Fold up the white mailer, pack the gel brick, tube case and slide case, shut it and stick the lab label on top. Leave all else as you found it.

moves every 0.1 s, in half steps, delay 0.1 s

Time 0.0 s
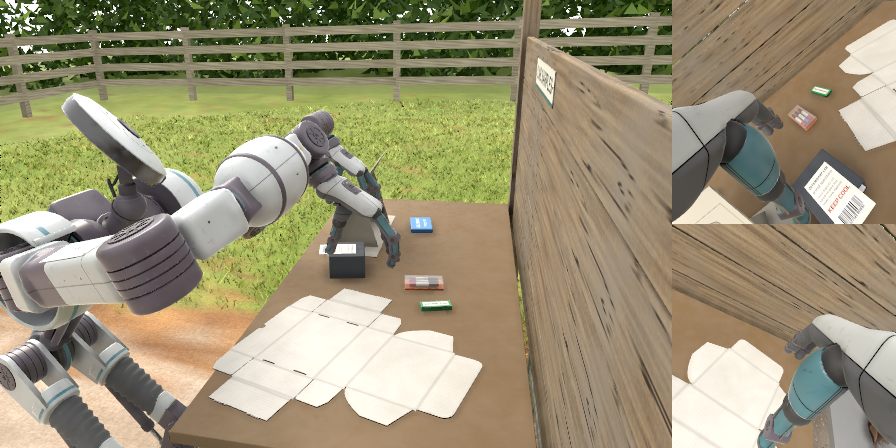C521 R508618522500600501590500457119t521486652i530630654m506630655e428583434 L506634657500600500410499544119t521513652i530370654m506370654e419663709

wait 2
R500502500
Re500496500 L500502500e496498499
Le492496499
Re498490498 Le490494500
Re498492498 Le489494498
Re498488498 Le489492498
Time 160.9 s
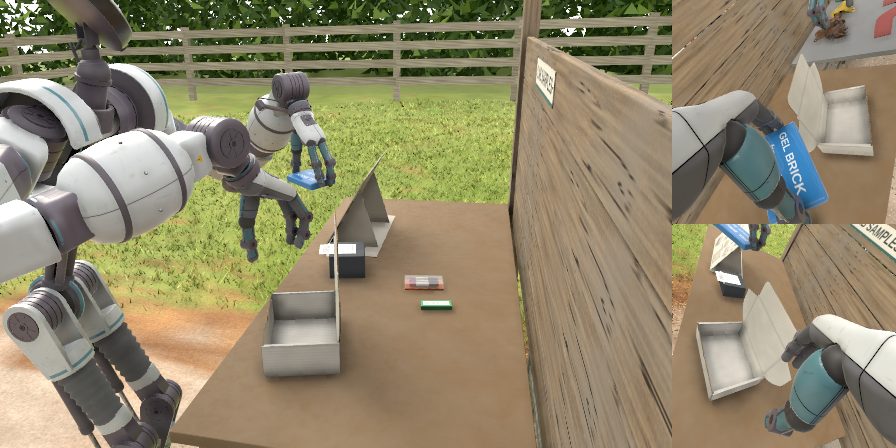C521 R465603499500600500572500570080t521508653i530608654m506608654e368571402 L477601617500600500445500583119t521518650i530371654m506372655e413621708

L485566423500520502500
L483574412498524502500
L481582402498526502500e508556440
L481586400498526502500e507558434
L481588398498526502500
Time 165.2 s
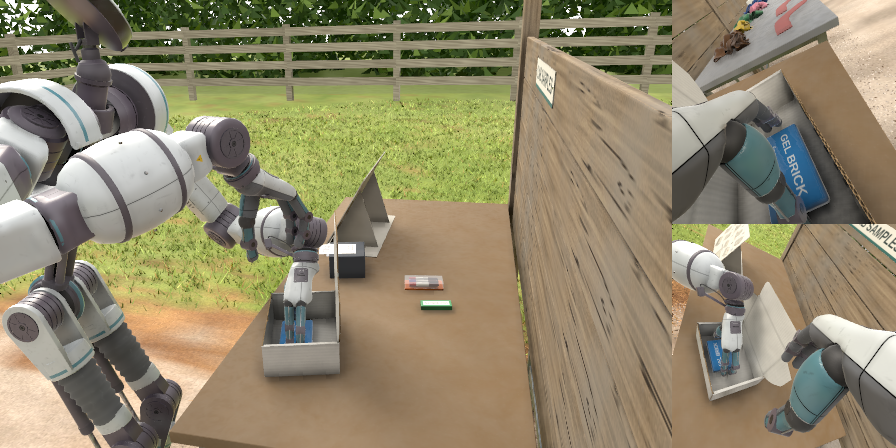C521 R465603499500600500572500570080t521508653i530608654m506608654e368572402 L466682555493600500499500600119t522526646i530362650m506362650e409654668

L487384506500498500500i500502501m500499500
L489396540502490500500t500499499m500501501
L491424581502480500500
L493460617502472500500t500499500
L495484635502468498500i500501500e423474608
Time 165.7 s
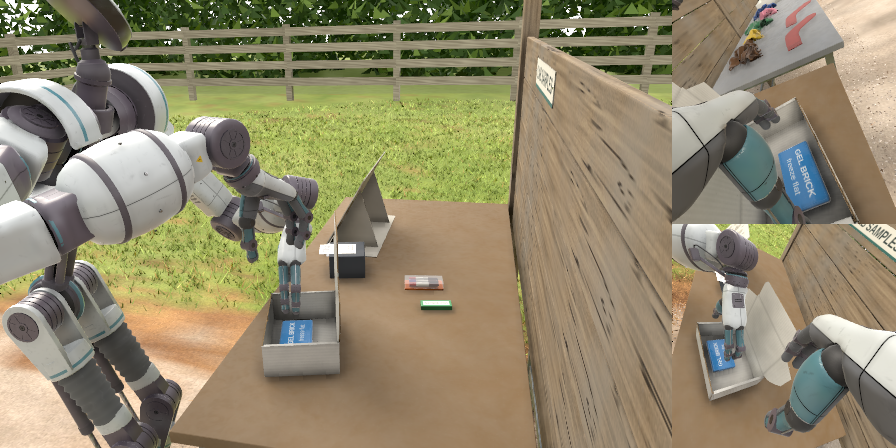C521 R465604499500600500572500570080t521508653i530608654m506608654e368571402 L464658562494600500493499600119t522525645i530359647m506359648e412649674

L496496641504466497500
L496498641504464497500
L497496640504464497500
L503496639506464497500e405444597
L526496631506462497500
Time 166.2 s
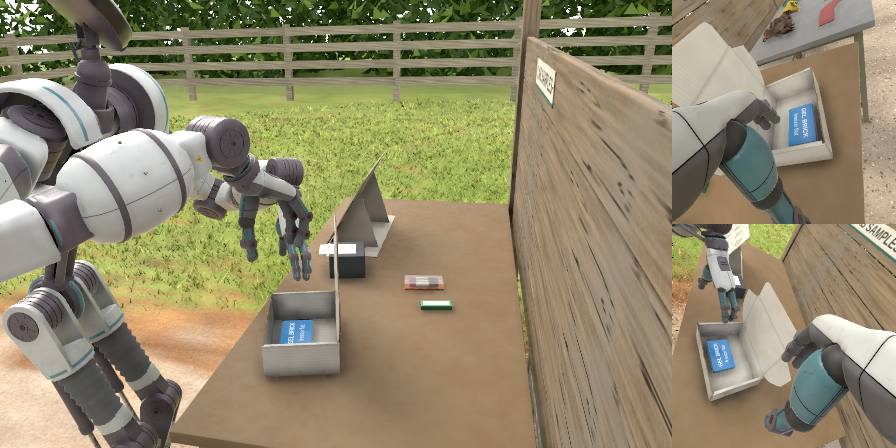C521 R465603499500600500572500570080t521508653i530608654m506608654e368571402 L463655596497600500464499593119t521524646i530360647m506359648e391640702

L553498619506458497500
L590500590506456497500
L617500557506458497500
L635504528504462497500e569532452
L638506513506464497500e581536438
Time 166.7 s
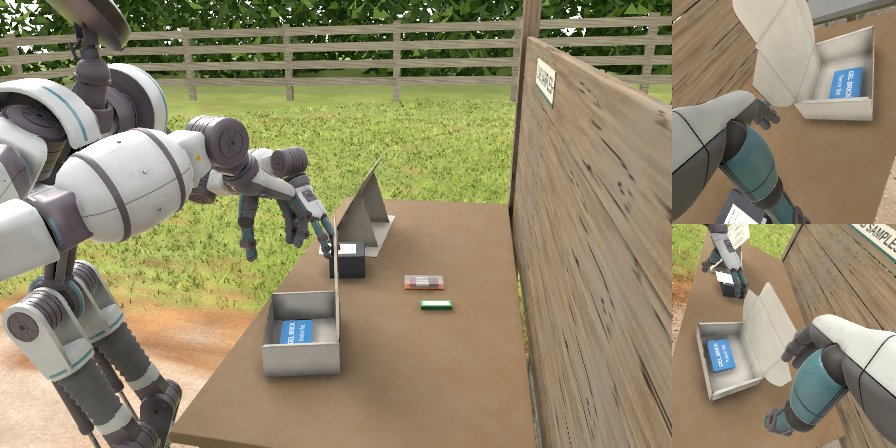C521 R464603499500600500572500569080t521508653i530608654m506608654e368571402 L479654621498600502433497575119t521525646i530360647m506359648e383633712

L639512505505464495500e586536431
L640512503505464495500e585528429
L638522501503466495500
L637522497505466493500
L637530497505466495500
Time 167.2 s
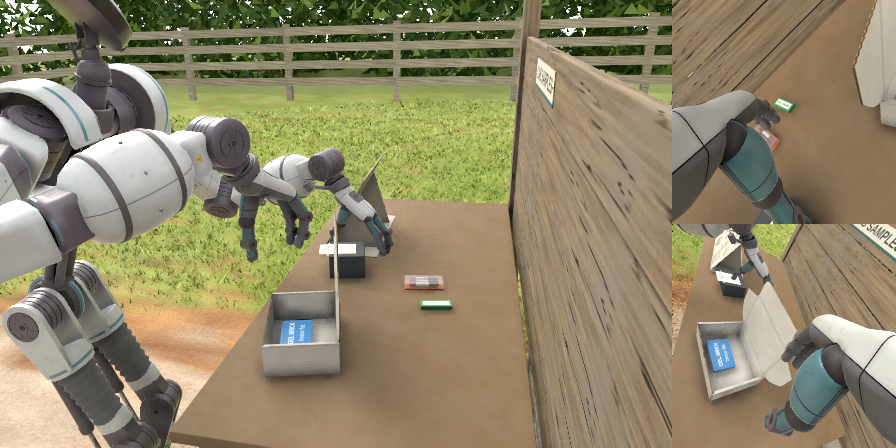C521 R465603499500600500572500570080t521508653i530608654m506608654e368571402 L513657624499600504414497550119t521525646i530360647m506359648e403640695

L637532495505464495500
L637530495505464493500
L633532494505466493500
L614540493505472493500
L588550493503478495500
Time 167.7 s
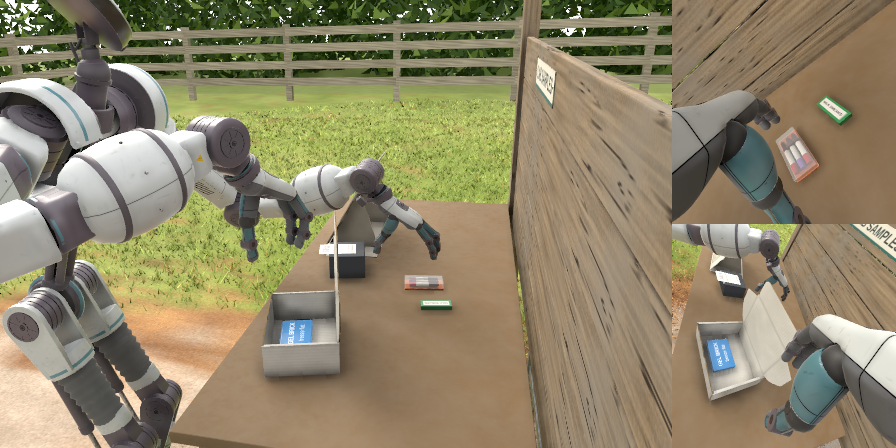C521 R465603499500600500572500570080t521508653i530608654m506608654e368571402 L547664624499600507402498522119t521525646i530360647m506359648e424641675

L550554494503488495500
L519546495
L501528496
hold
L502500498
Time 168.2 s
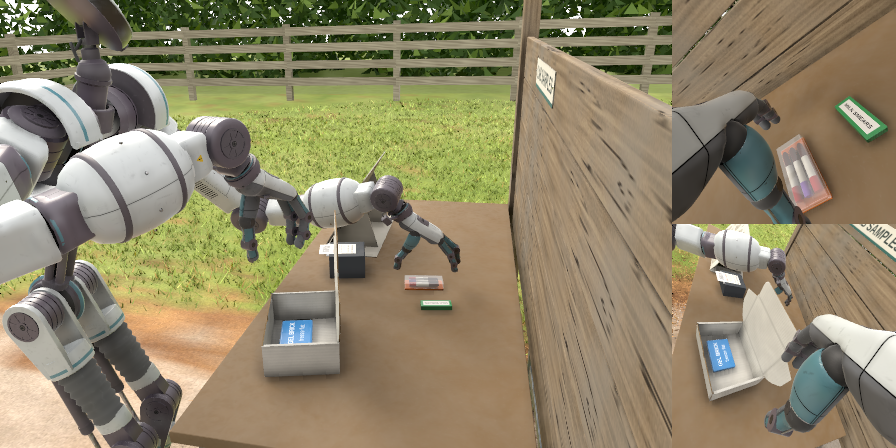C521 R465603499500600500572500570080t521508653i530608654m506608654e368571402 L559675624500600509401499512119t521525646i530360647m506359648e429642666

hold
L500502498
hold
L500502500t500499501i500501501m500502501
L500516500t500496503i500504503m500505503
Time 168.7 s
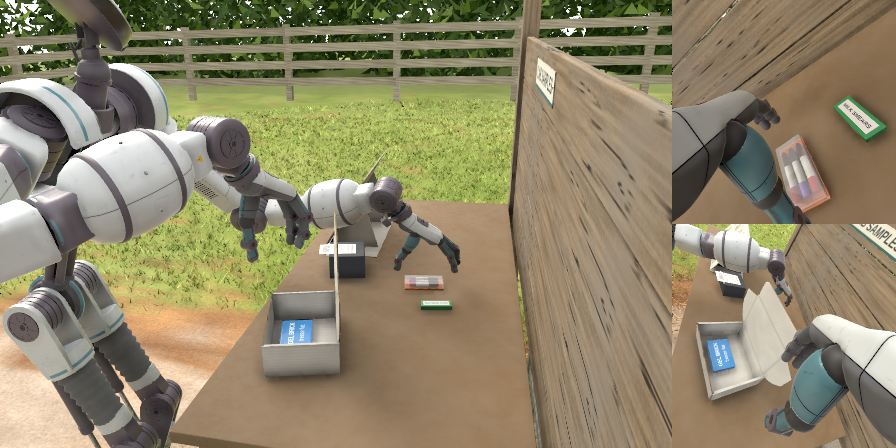C521 R465603499500600500572500570080t521508653i530608654m506608654e368571402 L559675623501600509401500512119t521525646i530360647m506359648e429642666

L498532500t500495503i500505503m500505503
L498542500500498500500t500495502i500506503m500505503
L498540500t500494503i500506503m500505503
L498532498500498500500t500496502m500504503
L498524498t500497502i500504502m500505502
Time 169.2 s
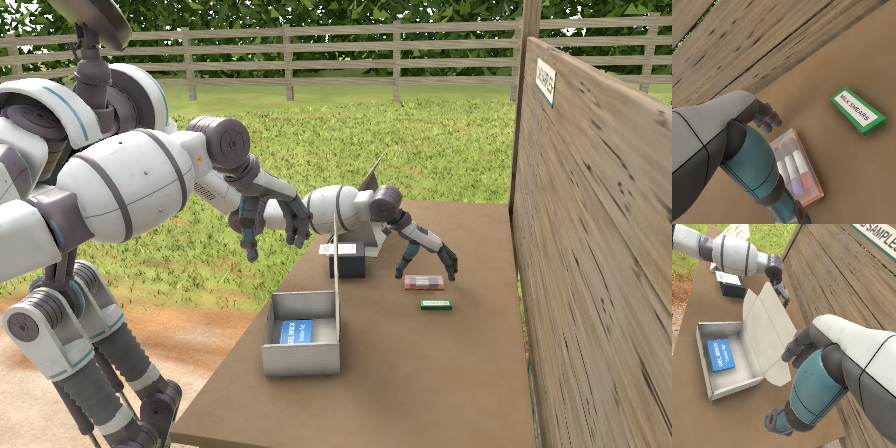C521 R465603499500600500572500570080t521508653i530608654m506608654e368571402 L559682623501600509401500511119t521519649i530367651m506366652e427644665

L500512500t500497502i500504502m500505501
Lt500496502m500505501
Lt500494502i500503501m500505500
Li500503501m500505500
Lt500497501i500505501m500504500
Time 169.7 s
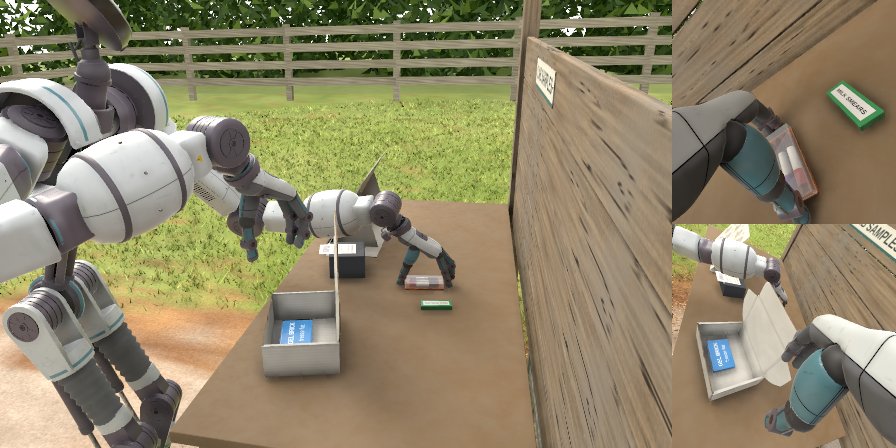C521 R465603499500600500572500570080t521508653i530608654m506608654e368571402 L559685623501600509401500510119t521513652i529372654m506374655e427645664

Lt500496501i500505500m500505500
Lt500499500i500499500m500505500
Lt500498501i500499500m499500500
Lt500494502i500503501m500501500
Lt500488503i500508502m500502500
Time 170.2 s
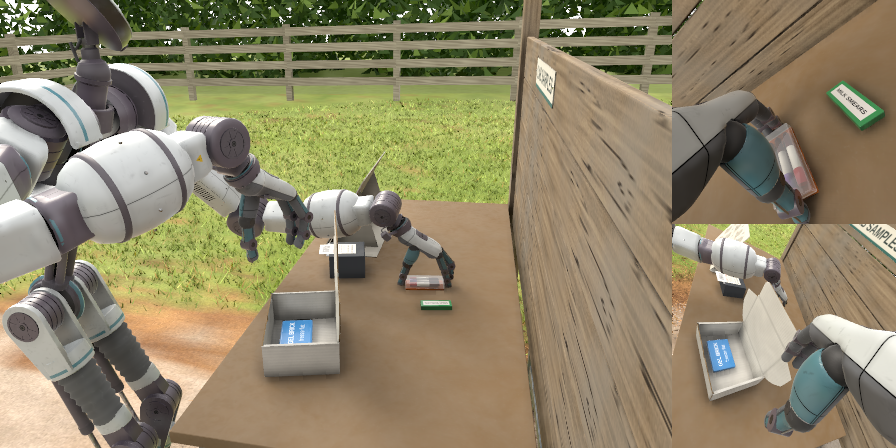C521 R465603499500600500572500570080t521508653i530608654m506608654e368571402 L559685623501600509401500510115t521511653i529373654m506378654e427645664

Lt500490502i500503500m500501500
hold
Lt500492502
hold
hold
L500494500
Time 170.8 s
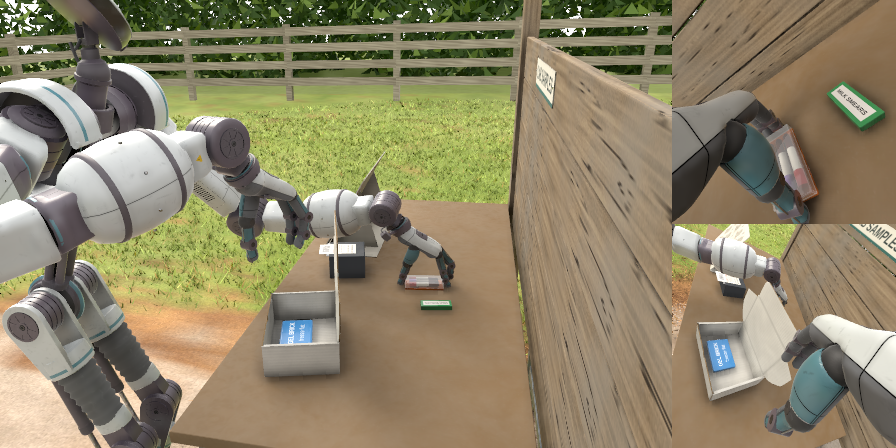C521 R465603499500600500572500570080t521508653i530608654m506608654e368571402 L559685623501600509401500510114t521511653i529376655m506379654e426645664

L500484500
L500458500
L492434499500504500500t501491502
L462420500500516500500t501491502m500501500
L427424500500530502500i500499499m500502500
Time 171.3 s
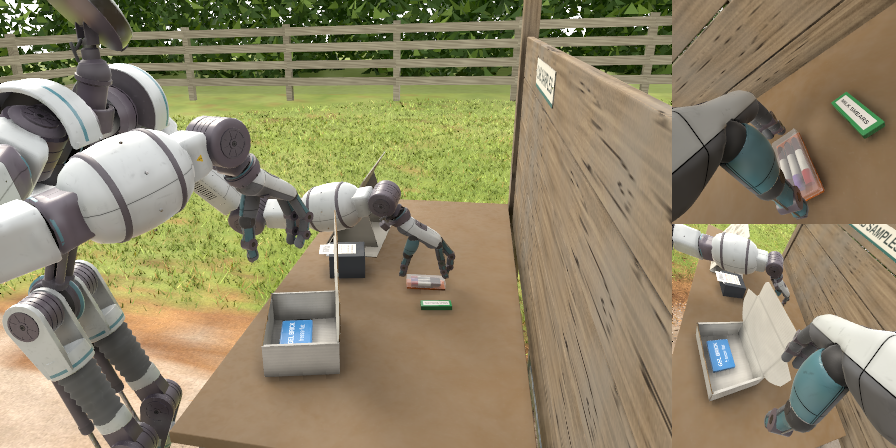C521 R465603499500600500572500570080t521508653i530608654m506608654e368571402 L558676623502600509401501512102t521503654i529383657m506379654e427643666

L397428503500542502500t500497501i500499499
L405442502498538500500t500504498i501491497m500503500
L443472501498522502500t500503498i501491497m500505500
Lm500505500
Lt499498499i500494498m500505500
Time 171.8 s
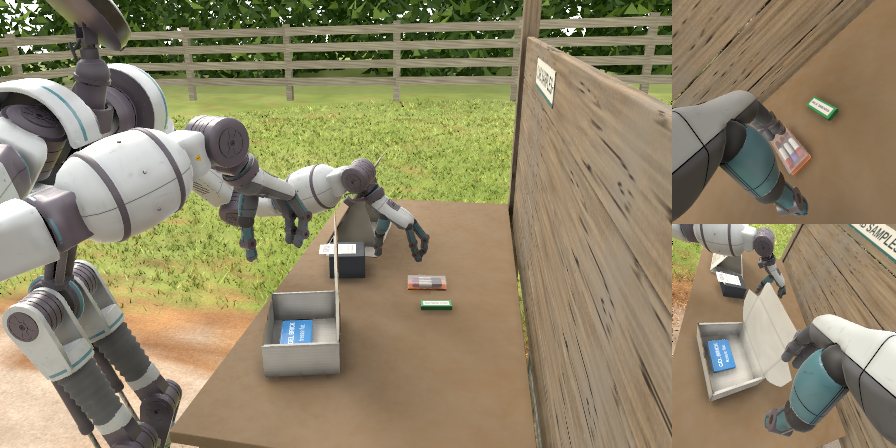C521 R464603500500600500572500570080t521508653i530608654m506608654e368571402 L539663624504600508407501537100t522503654i530382657m506384654e417642682

Lt499496500i500495498m500505500
L500500500t500495500i500495498m500505500
Lt500495500i500490497m500505500
Lt500495500m500505500
Lt500495500m500505500
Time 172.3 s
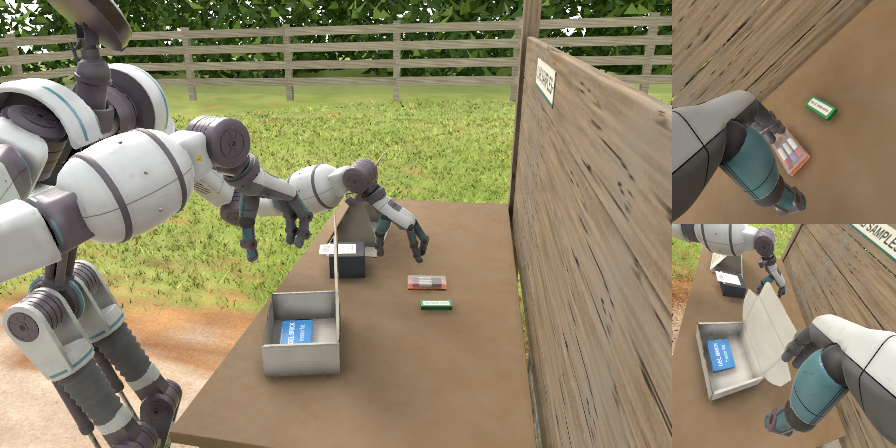C521 R464603499500600500572500570080t521508653i530608654m506608654e368571402 L539663623503600508407500537092t522497653i529379656m506391654e418642681

Lt500495500m500505500
Lt500495500m500505500
Lt500496500m500505500
Lt500496500m500505500
Lt500496500m500505500
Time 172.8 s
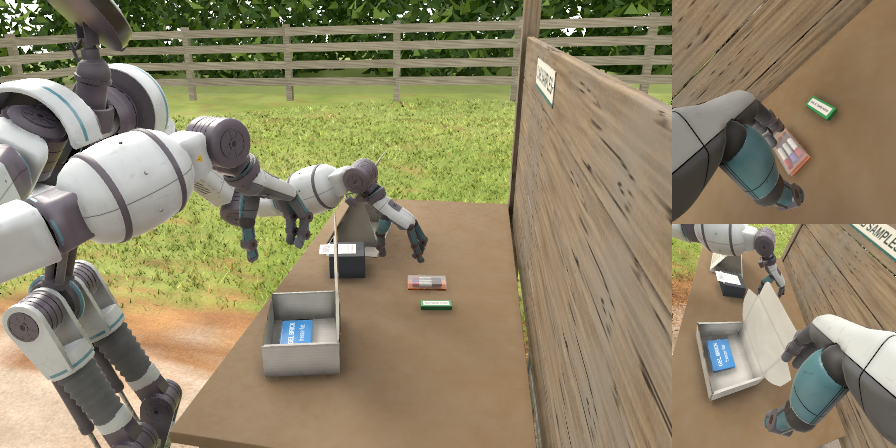C521 R465603499500600500572500570080t521508653i530608654m506608654e368571402 L539663623503600508407500537082t522490653i529377655m506399654e418642681

Lt500496500m500505500
Lt500496500m500505500
Lt500496500m500505500
Lm500505500
Lt500497500m500505500
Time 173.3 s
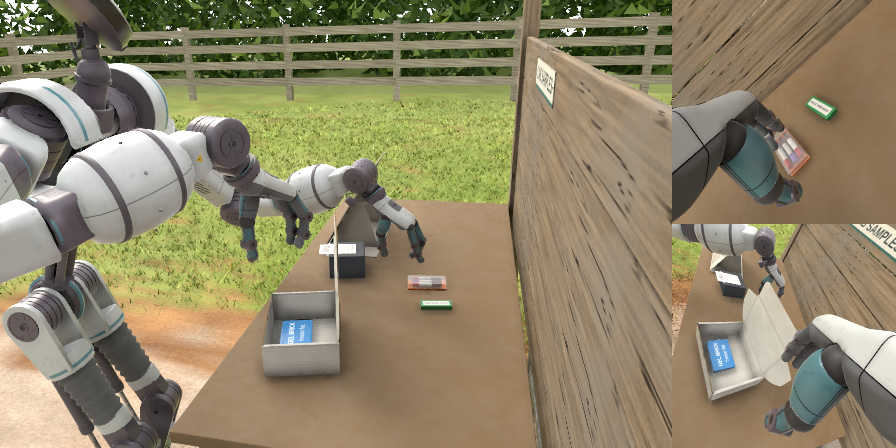C521 R465603499500600500572500570080t521508653i530608654m506608654e368571402 L539663623503600508407500537072t522485653i529377655m506407654e418642681

Lt500497500m500505500
Lm500505500
Lt500497500m500505500
Lm500505500
Lt500497500m500505500
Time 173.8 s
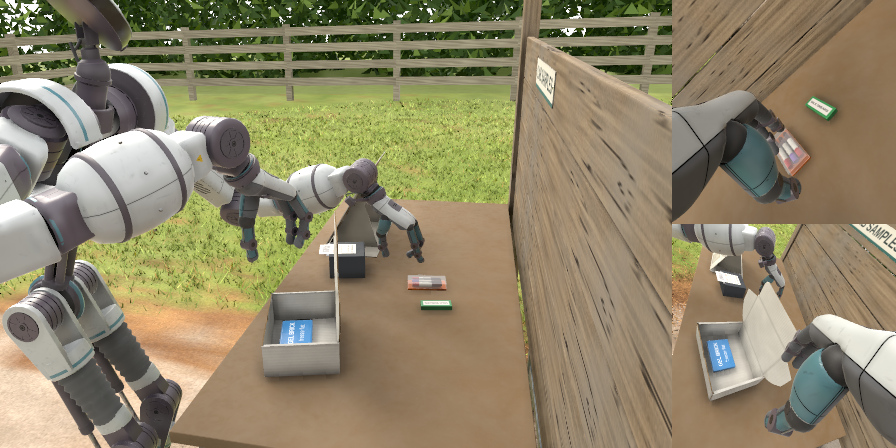C521 R465603499500600500572500570080t521508653i530608654m506608654e368571402 L539663623503600508407500537065t522481653i529377655m506415654e418642681

Lm500505500
Lt500497500m500505500
Lm500505500
Lt500497500m500505500
Lm500505500
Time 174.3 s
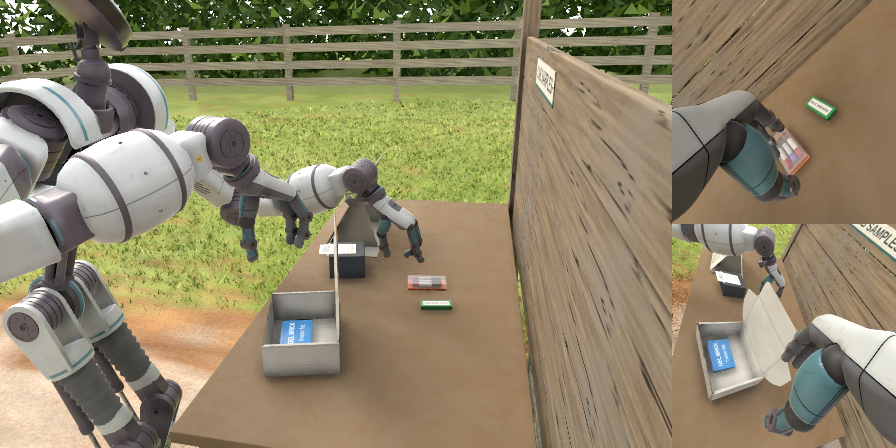C521 R465603499500600500572500570080t521508653i530608654m506608654e368571402 L539663623503600508407500537057t522477653i529377655m506423655e418642681

Lt500497500m500505500
Lt500497500m500505500
Lm500505500
Lt500497500m500505500
Lt500497500m500505500
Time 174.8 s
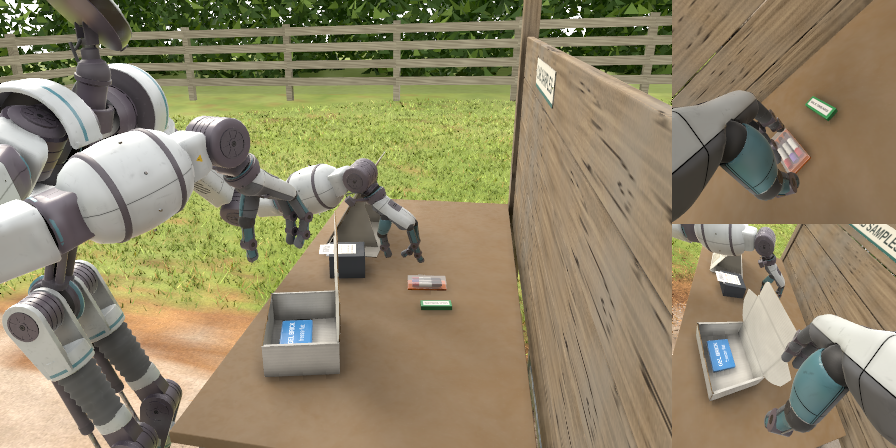C521 R465603499500600500572500570080t521508653i530608654m506608654e368571402 L539663623503600508407500537049t522473653i529377655m506431655e418642681

Lt500497500
Lt500497500
Lt499497500
Lt499497500
Lt500497500
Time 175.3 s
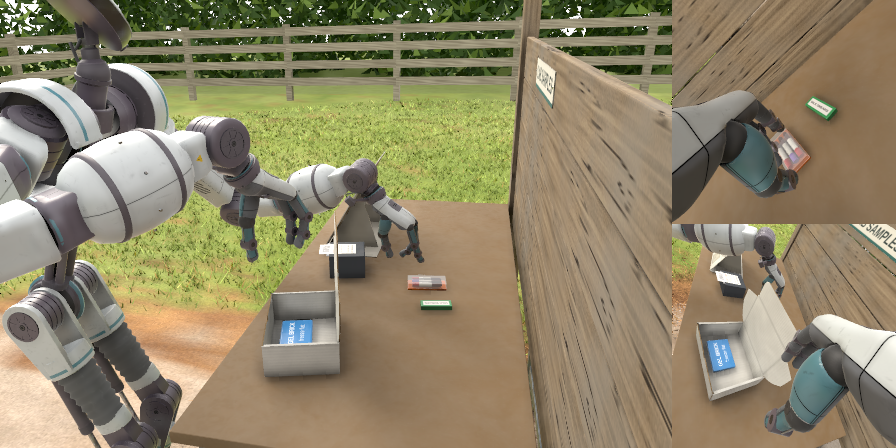C521 R465603499500600500572500570080t521508653i530608654m506608654e368571402 L539663623503600508407500537043t521469653i529377655m506435655e418642681

Lt500496500
hold
Lt500497500
Lt500497500
Lt500497500
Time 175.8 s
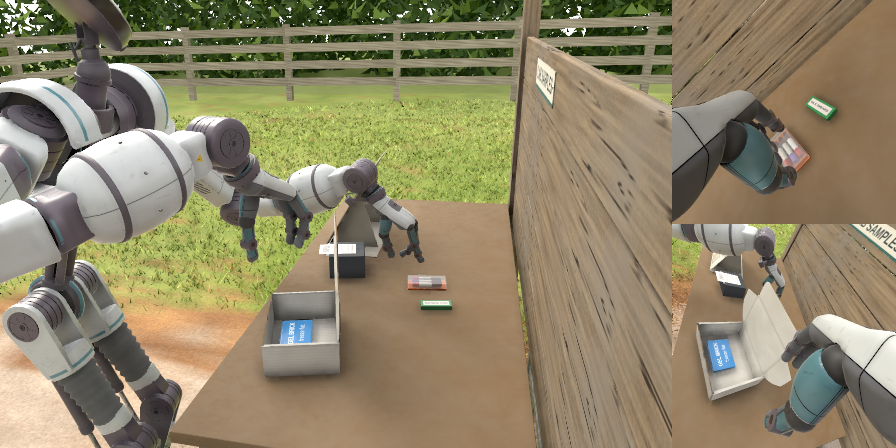C521 R465603499500600500572500570080t521508653i530608654m506608654e368571402 L539663623503600508407500537038t522464653i529377655m506435655e418642681

Lt500497500
Lt500497500
Lt500497500
Lt500497500
Lt500497500
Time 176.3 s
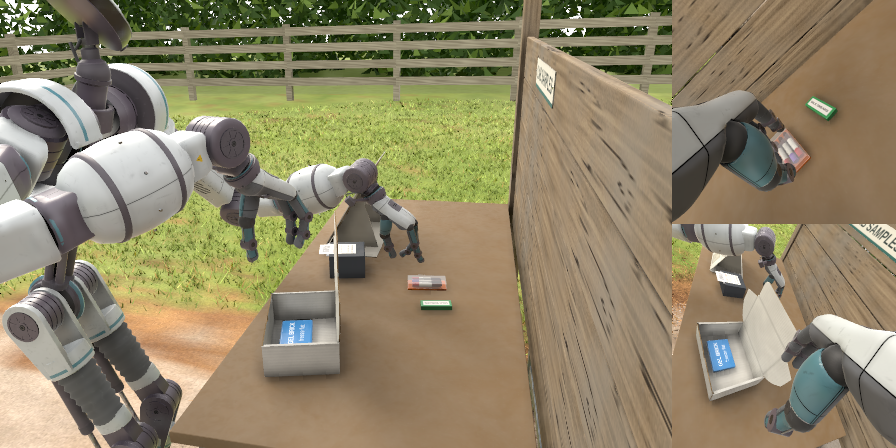C521 R465603499500600500572500570080t521508653i530608654m506608654e368571402 L539663623503600508407500537033t522459653i529376655m506435655e418642681

Lt500497500
Lt499497500
Lt499497500
Lt500497500
Lt500497500
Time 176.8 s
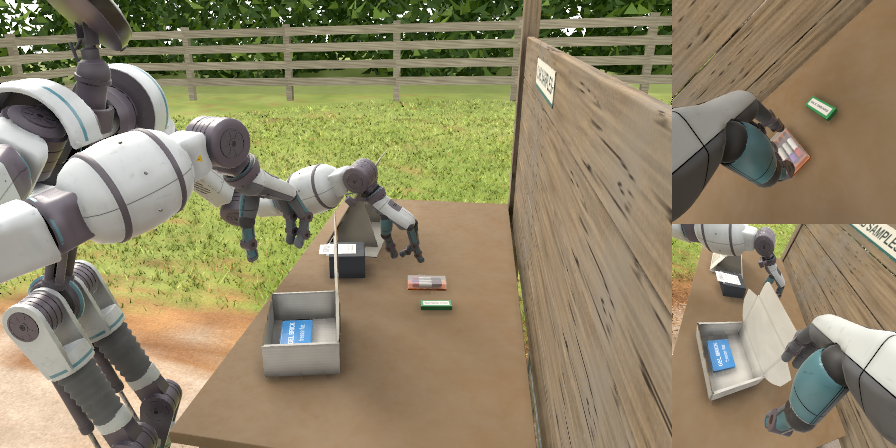C521 R465603499500600500572500570080t521508653i530608654m506608654e368571402 L539663623503600508407500537029t521455653i529376655m506435655e418642681

Lt500497500
Lt500497500
Lt500497500
Lt500497500
Lt500498499i500498500m500502499
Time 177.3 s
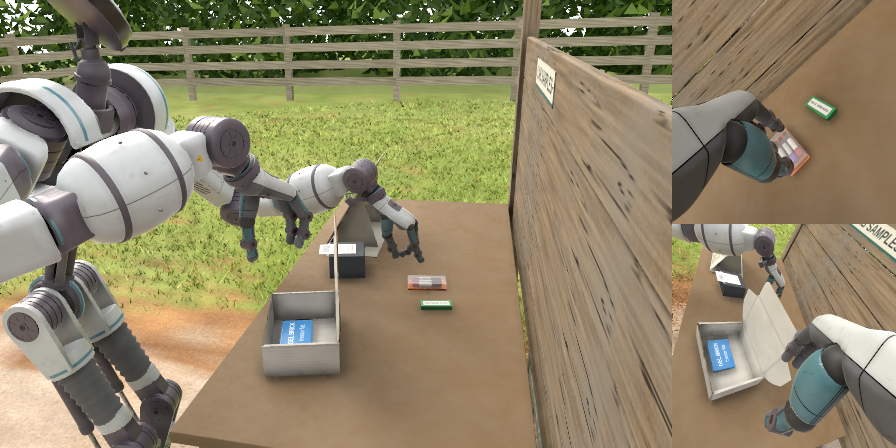C521 R465603499500600500572500570080t521508653i530608654m506608654e368571402 L539663623503600508407500537024t522451653i529376655m506435655e418642681

Lt500501500i500496499m500501500
Lt500499500i500500499
Li500503500m500499500
Li500504500
Li500504500
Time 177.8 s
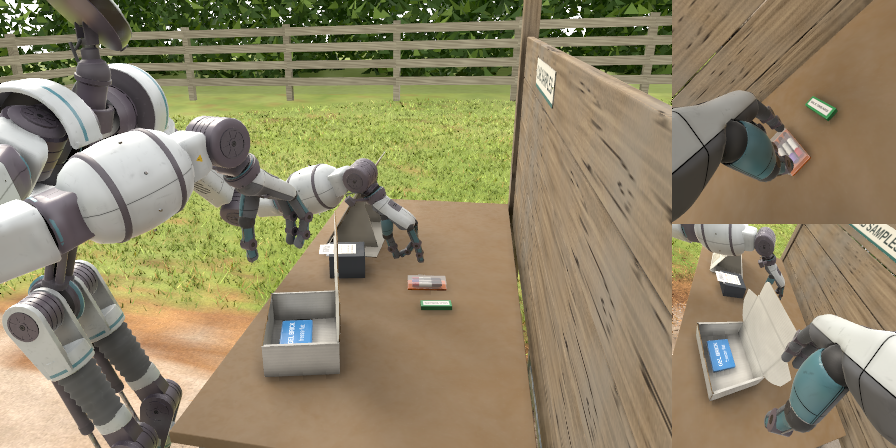C521 R465603499500600500572500570080t521508653i530608654m506608654e368571402 L539663623503600508407500537023t522449653i529376655m506436655e418642681

Li500504500
Li500504500
Li500504500
Li500504500
Li501503500
Li501504500
Li500504500
Li500504500
Li500504500
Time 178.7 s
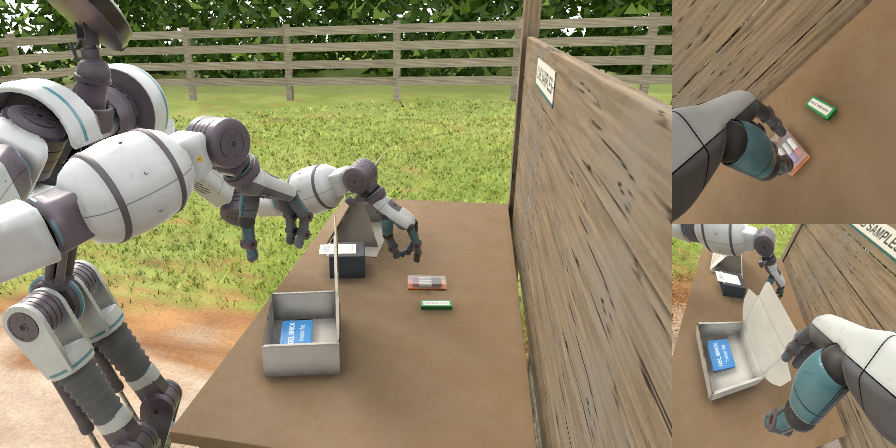C521 R465603499500600500572500570080t521508653i530608654m506608654e368571402 L539663623503600508407500537016t522449653i530389655m506435654e418642681

Li500504500
Li500504500
Li500504500
Li500504500
Li500504500
Li500504500
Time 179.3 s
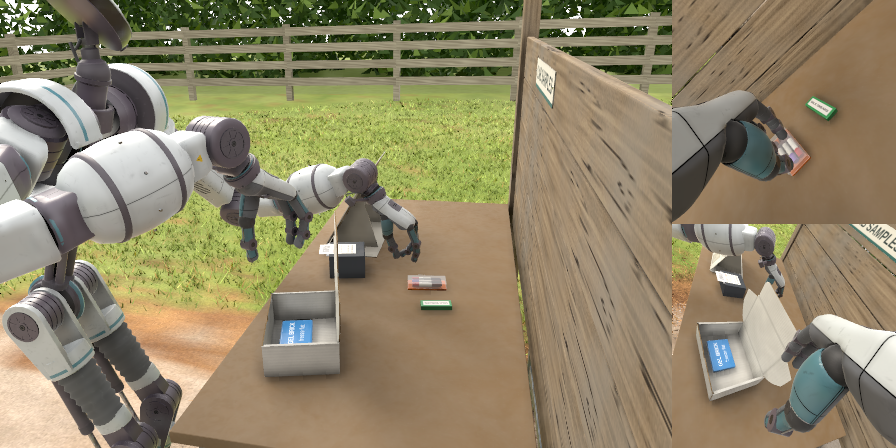C521 R465603499500600500572500570080t521508653i530608654m506608654e368571402 L539663623503600508407500537013t522448653i530396655m506435654e418642681

Li500505500
Li500505500
Li500505500
Li500505500
Li500505500
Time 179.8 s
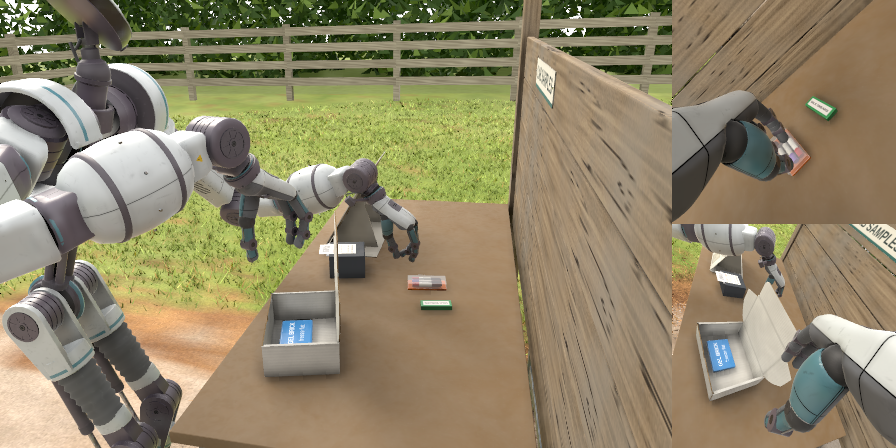C521 R465603499500600500572500570080t521508653i530608654m506608654e368571402 L539663623503600508407500537009t522448653i530403655m506435654e418642681

Li500506500
Li500506500
Li500506500
L500500500500502500500t500508500i500517500m500492500
L506500501500510500500t500512500i500512500m500489500
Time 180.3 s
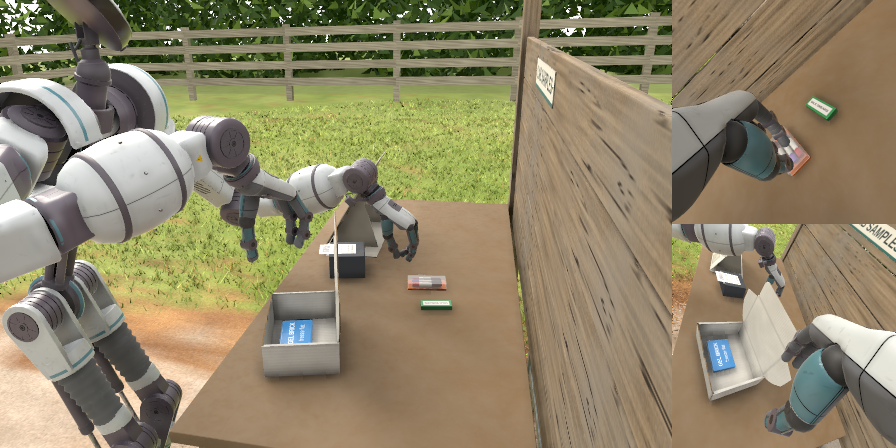C521 R465603499500600500572500570080t521508653i530608654m506608654e368571402 L539663623503600508407500537004t522448653i530412655m506435654e418642681

L512502500500522500500t500514500i500505499m500487500
L518502501500532500500t500512500i500494499m500488500
L522504500500540500500t500511500i500490500m500489500
L524504500500546500500t500511500i500489500m500489500
L528504499498550500500t500511500i500489500m500489500
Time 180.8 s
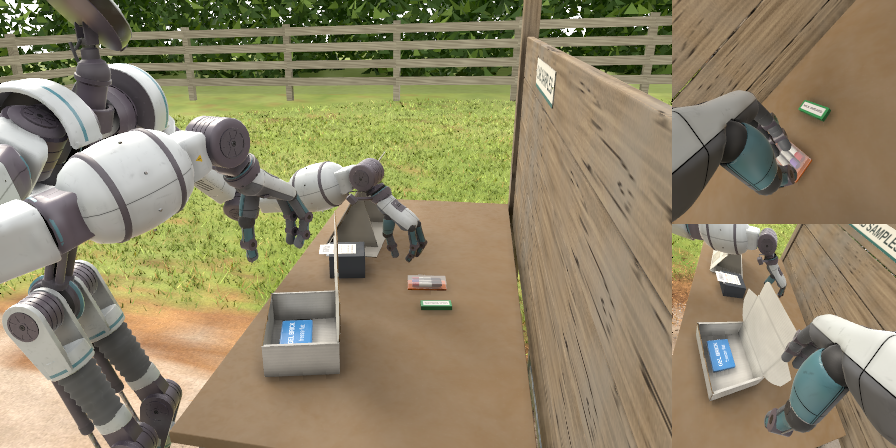C521 R465603499500600500572500570080t521508653i530608654m506608654e368571402 L543664623504600508417499555028t522466653i530417654m506417654e421638683

L531506501498556500500t500512500i500489500m500489500
L535506502498562500500t500512500i500489500m500489500
L535508502498566500500t500512500i500490500m500489500
L535506500500564500500t500511500i500490500m500489500
L534506498500564500500t500511500i500489500m500489500
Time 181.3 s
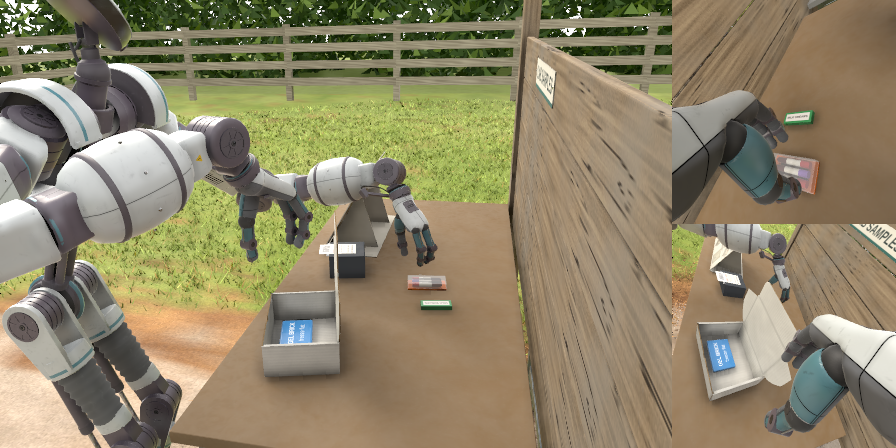C521 R465603499500600500572500569080t521508653i530608654m506608654e368571402 L550665624507600504454500589064t522484653i530400654m506400654e433629681

L534506498500562500500t500511500i500489500m500490500
L528514499500554500500t500511500i500490500m500490500
L522524500500544500500t500507500
L516530499502532500500
L512530500502522500500
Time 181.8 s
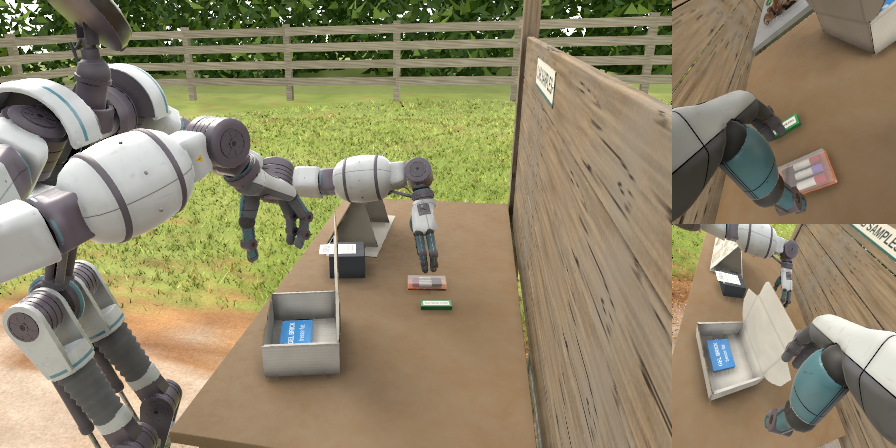C521 R465603499500600500572500569080t521508653i530608654m506608654e368571402 L558668623509600499502501600097t521501653i530384655m506384654e449619669

L506530499502512500500
L502530500
L500520500
hold
L500500502500500500500
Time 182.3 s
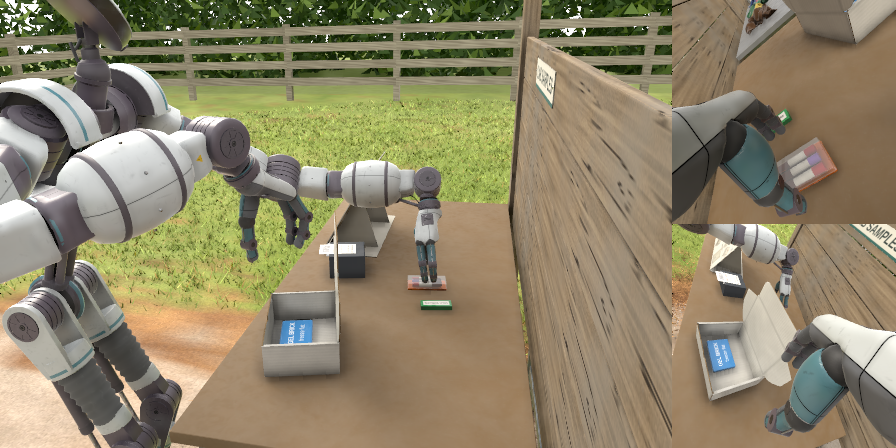C521 R465603499500600500572500570080t521508653i530608654m506608654e368571402 L560675623509600499512500599098t521501653i530383655m506383654e453616663

hold
hold
L498516500t500498500i500503500m500503500
L496532501t500496500i500505500m500505500
L496544499t500496500i500505500m500505500
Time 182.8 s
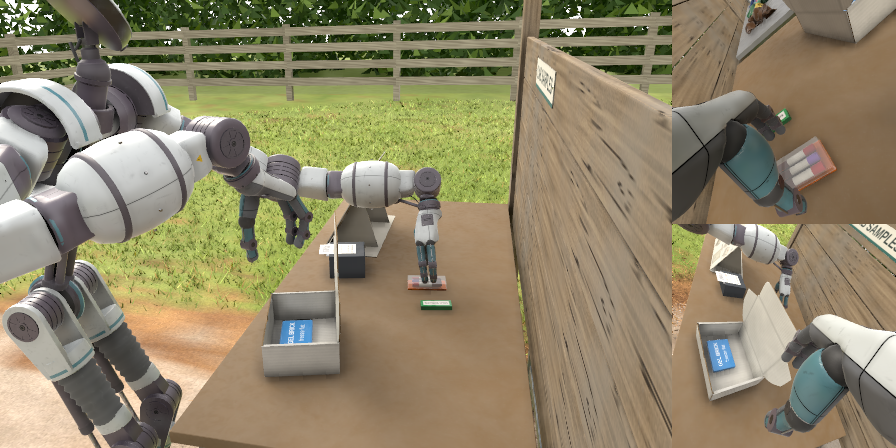C521 R465603499500600500572500570080t521508653i530608654m506608654e368571402 L560676623509600499512500599097t521501653i530384655m506383654e453616663

L498540498t500496500i500505500m500505500
L498532498t500496500i500505500m500505500
L496524501t500496500i500505500m500505500
L498512500t500496500i500505500m500505500
Lt500496500i500505500m500505500
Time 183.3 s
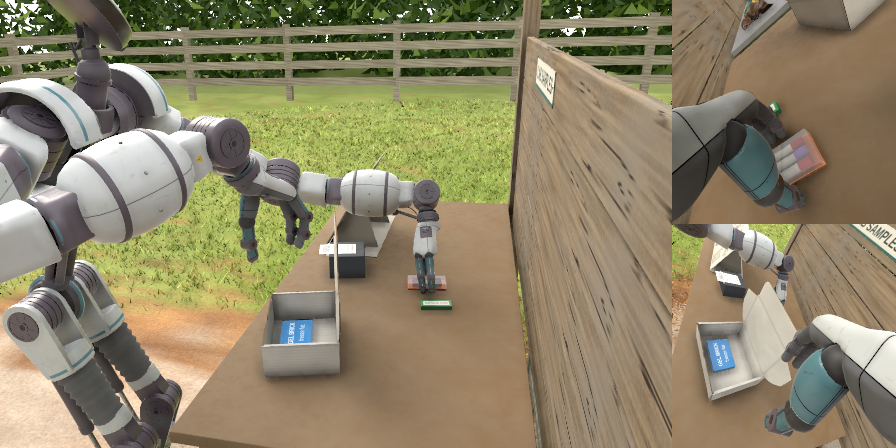C521 R465603499500600500572500570080t521508653i530608654m506608654e368571402 L559684623509600499512500599084t522495653i530392655m506391654e453618660

Lt500496500i500505500m500505500
Lt500496500i500505500m500505500
Lt500496500i500505500m500505500
Lt500496500i500505500m500505500
Lt500496500i500505500m500505500
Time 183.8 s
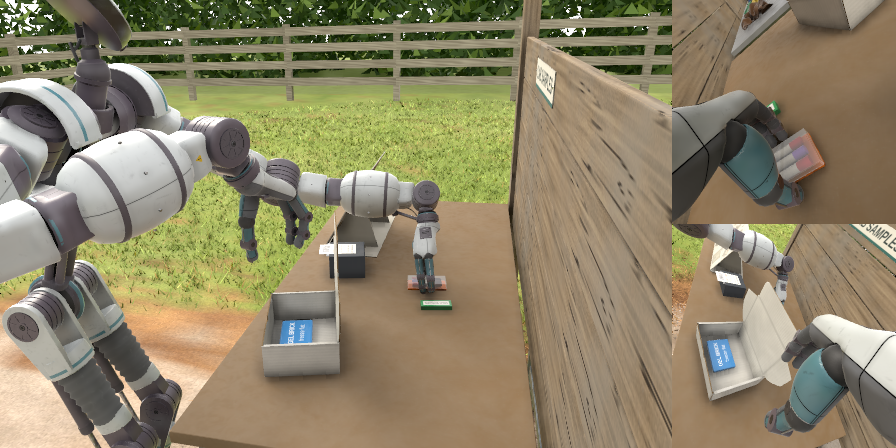C521 R465603499500600500572500570080t521508653i530608654m506608654e368571402 L559685623509600498512501599070t522489653i530398654m506399654e453619660

Lt500496500i500505500m500505500
Lt500496500i500505500m500505500
Lt500496500i500505500m500505500
Lt500496500i500505500m500505500
Lt500501500i500505500m499500500
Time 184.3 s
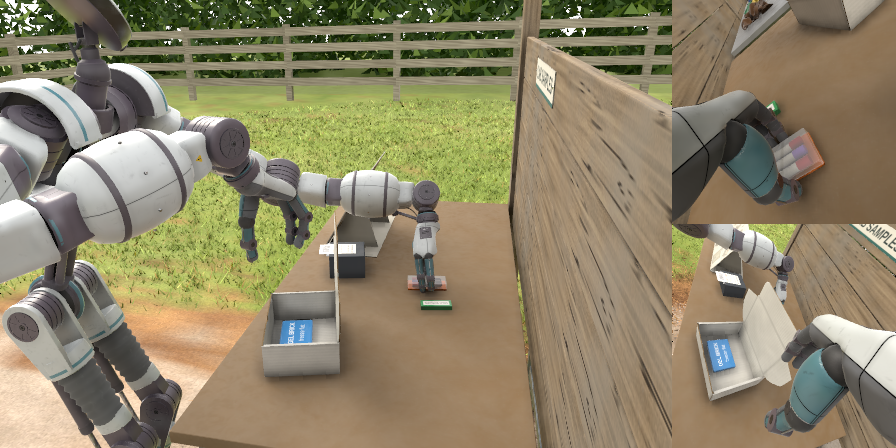C521 R464603499500600500572500570080t521508653i530608654m506608654e368571402 L559685623509600498512501599059t522484653i530403655m506407654e453619660

Lt500501500i500505500m500499500
Li500505500
Li500505500
Li500505500
Lt500494500i500502500m500502500
Lt500489499i500504499m500503499
Lt501486499i500507499m500504499
hold
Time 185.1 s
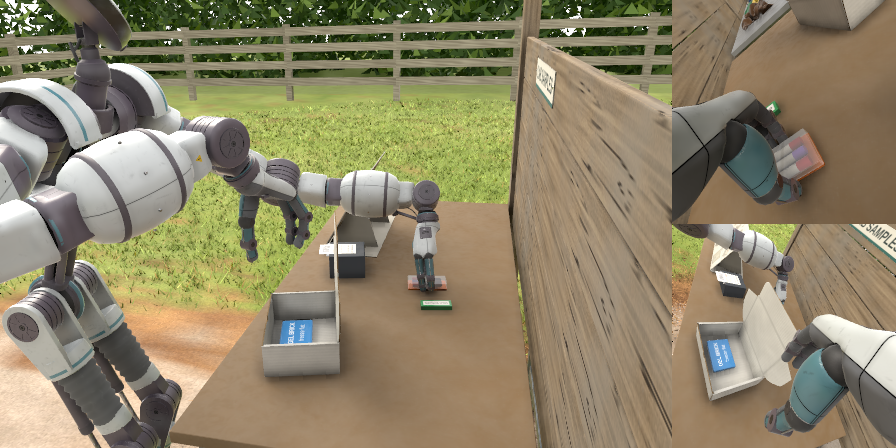C521 R464603499500600500572500570080t521508653i530608654m506608654e368571402 L559685623509600498512501599054t521483653i529408655m506408654e453619660

Lt501487499i500510499m500505499
Li500510498
Li500509498
L500500502
L500494502
L500486500
L500474498
L500460498
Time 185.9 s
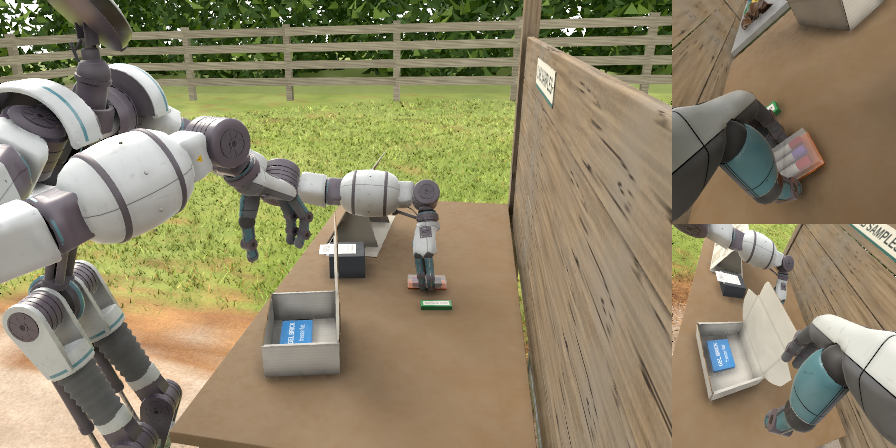C521 R465603499500600500572500570080t521508653i530608654m506608654e368571402 L559684623509600499512500599053t522482654i529409654m506408654e453619661

L492448499
L459444499500498500500
L420448497
L386460497500496500500
L371466495498496500500
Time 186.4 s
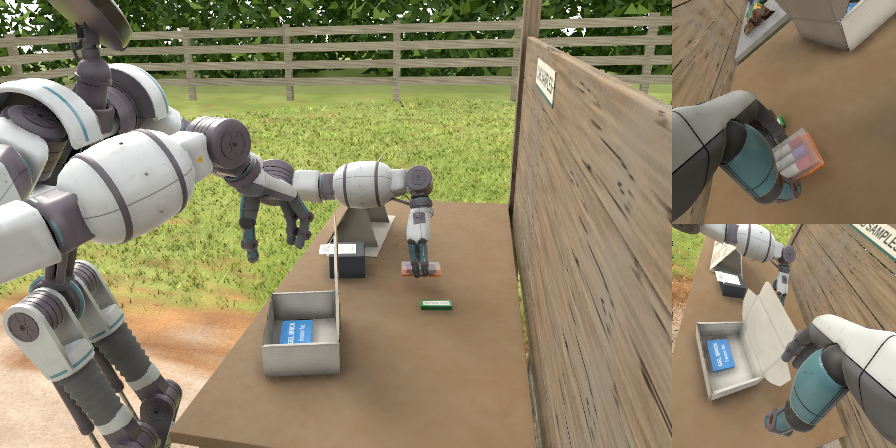C521 R465603499500600500572500570080t521508653i530608654m506608654e368571402 L554673623509600499511500599053t522482654i529409654m506408654e446622671

L365474495e397538588
L367474492496498503500
L367476492498496502500
L365476491
L365476493498498502500
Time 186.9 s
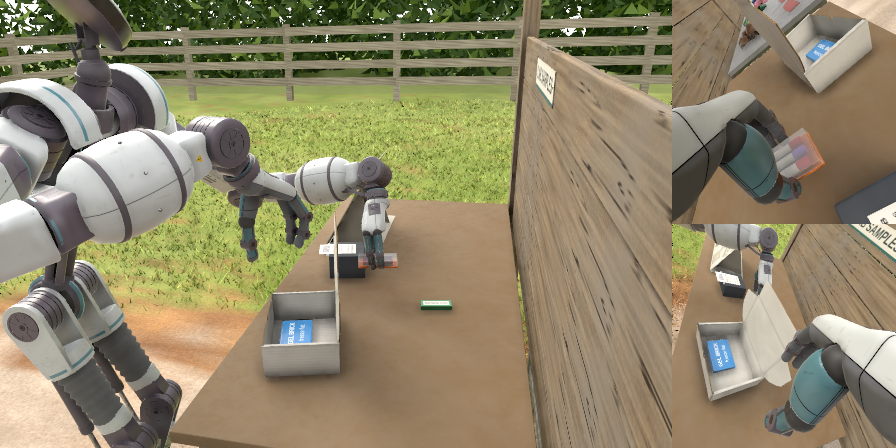C521 R465603499500600500572500570080t521508653i530608654m506608654e368571402 L519665621510600500508499600053t522482654i529409654m506408654e421631692

L365474493496498503500
L365476493
L366476486498496502500
L373476469
L385478444498496502500
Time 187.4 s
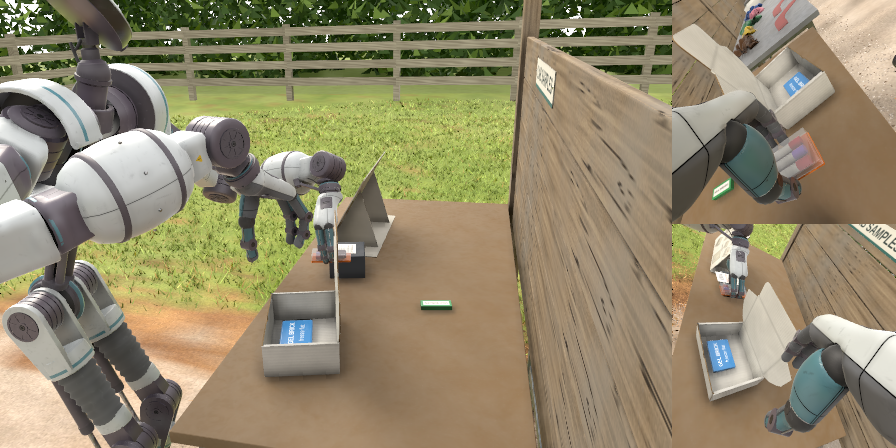C521 R465603499500600500572500570080t521508653i530608654m506608654e368571402 L485659619510600500506500600053t522482654i529409654m506408654e397630709

L418484411498496502500
L450492383e523550443
L483496365498498502500e554566412
L501500362498498502500e566564398
L509502363498496502500e569558393
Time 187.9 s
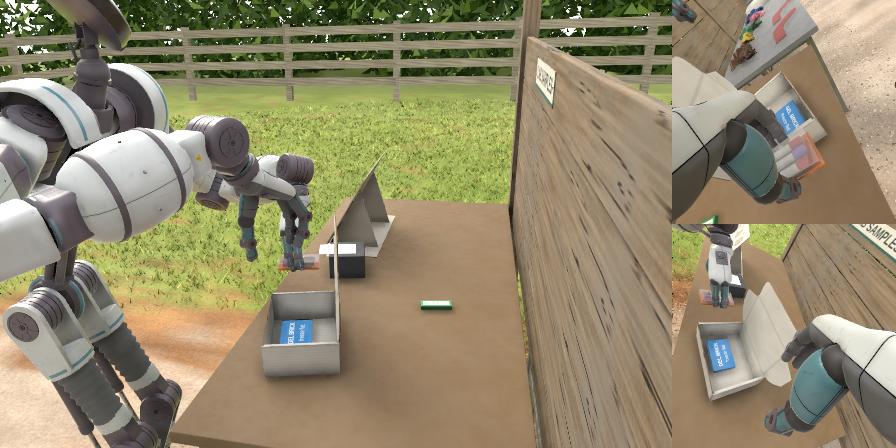C521 R464603499500600500572500569080t521508653i530608654m506608654e368571402 L466656597509600500503500600053t522482654i529409654m506408654e396637702

L508500367e565550392
L506502379e552540400
L507508399500498498500
L508520438
L506532475
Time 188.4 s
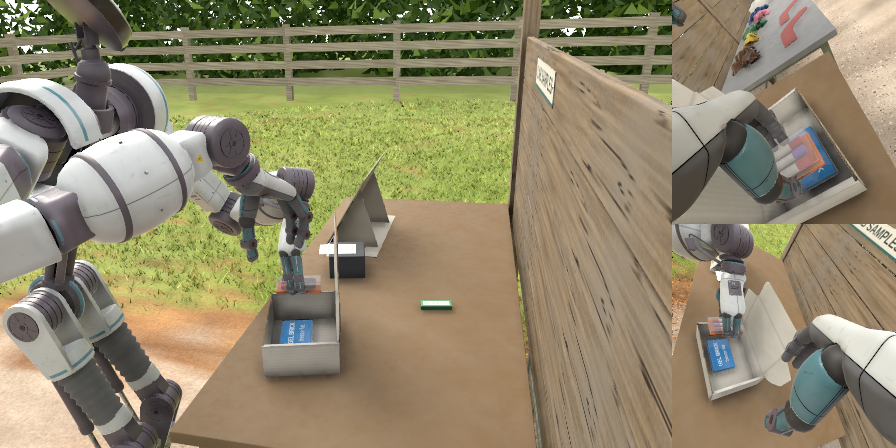C521 R465603499500600500572500570080t521508653i530608654m506608654e368571402 L468657566508600501500499600053t522482654i529409654m506408654e411649677

L504526497
hold
hold
hold
hold
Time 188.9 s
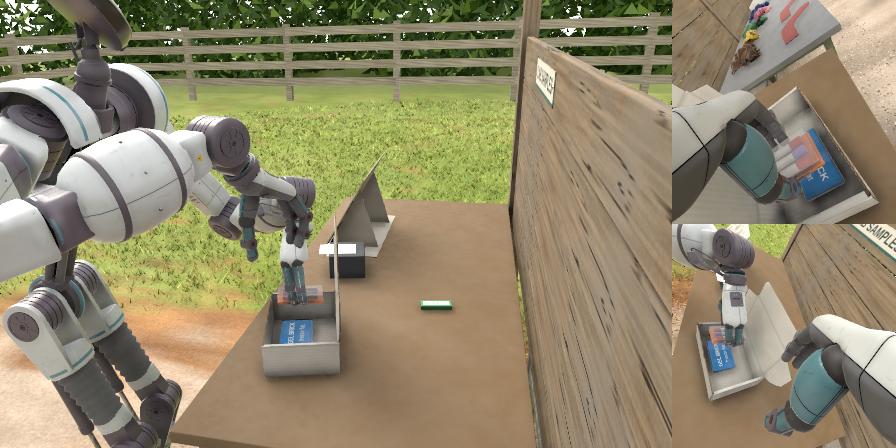C521 R465603499500600500572500570080t521508653i530608654m506608654e368571402 L469661562509600500500500600053t522482654i529409654m506408654e411650674

L506520501
L511542502
L508562501
L504564499
L500558500
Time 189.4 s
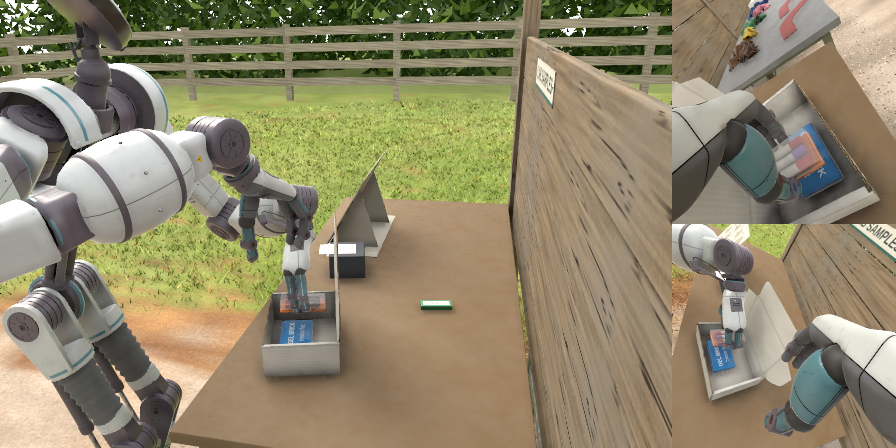C521 R465603499500600500572500570080t521508653i530608654m506608654e368571402 L470668562509600500500500600053t522482654i529409654m506408654e408651674

L500544500
L500532500
L500528500
L500518502
L500506500
